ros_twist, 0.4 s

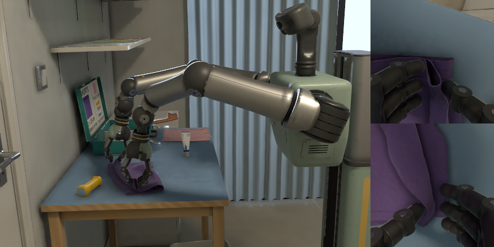R 742 -319 830, 23 0 -97, 96 16 22, 17, tips 0 -18 145, 23 17 147, 0 17 147, -23 17 147. L 628 -64 829, 17 1 -98, 96 20 17, 19, tips 0 19 145, 23 -18 147, 0 -18 146, -23 -18 147. Base. Camera 439 1238 1352, 0 -97 -24, -100 0 -3

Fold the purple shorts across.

right_twist: {linear: {x: 0.017, y: 0.001, z: 0.003}, angular: {x: 0.01, y: -0.04, z: 0.00}}
right_gripper: {position: 0.025}
right_thumb: {thumb_x: 0.000, thumb_y: -0.006, thumb_z: 0.000}
right_index: {index_x: 0.000, index_y: 0.007, index_z: 0.000}
right_middle: {middle_x: 0.000, middle_y: 0.007, middle_z: 0.000}
right_ring: {ring_x: 0.000, ring_y: 0.007, ring_z: 0.000}
left_twist: {linear: {x: 0.017, y: 0.002, z: 0.005}, angular: {x: 0.01, y: -0.02, z: 0.00}}
left_gripper: {position: 0.028}
left_thumb: {thumb_x: 0.000, thumb_y: 0.008, thumb_z: 0.000}
left_index: {index_x: 0.000, index_y: -0.004, index_z: 0.000}
left_middle: {middle_x: 0.000, middle_y: -0.008, middle_z: 0.000}
left_ring: {ring_x: 0.000, ring_y: -0.007, ring_z: 0.000}
cmd_vel: {linear: {x: 0.000, y: 0.000}, angular: {z: 0.000}}
